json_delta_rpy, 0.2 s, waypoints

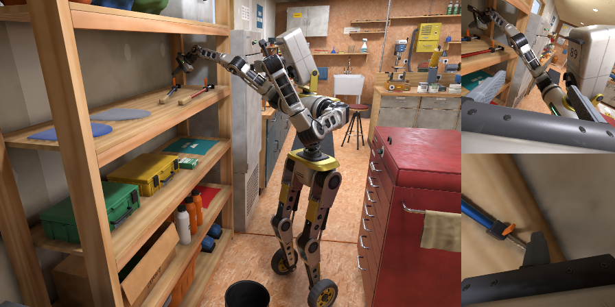R 485 -717 1361, 57 -53 -63, 25 -62 75, 0. L 334 59 1445, -48 -87 -7, -87 47 13, 110. Camera 1120 1172 1539, -45 -83 -34, -88 48 -2

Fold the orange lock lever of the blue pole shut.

{"right": {"position": {"x": -0.1, "y": 1.0, "z": 0.9}, "rotation": {"roll": 0.0, "pitch": -0.2, "yaw": 0.0}}, "left": {"position": {"x": -0.1, "y": 0.7, "z": 0.0}}}
